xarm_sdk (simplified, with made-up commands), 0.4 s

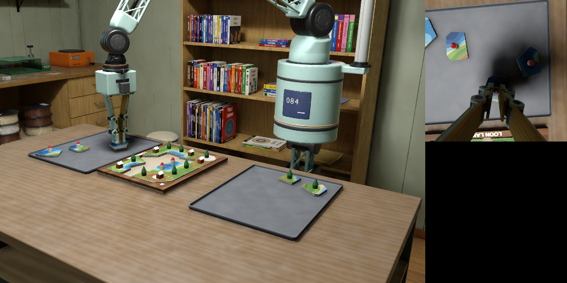R 774 -420 852, 0 0 -100, -98 22 -1, 12. Camera 1838 663 1298, -81 -51 -29, -54 84 2
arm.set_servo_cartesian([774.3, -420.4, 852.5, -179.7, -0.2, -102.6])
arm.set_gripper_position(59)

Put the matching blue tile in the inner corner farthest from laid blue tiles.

arm.set_servo_cartesian([771.9, -387.7, 892.2, -180.0, 0.0, -72.5])
arm.set_gripper_position(2)
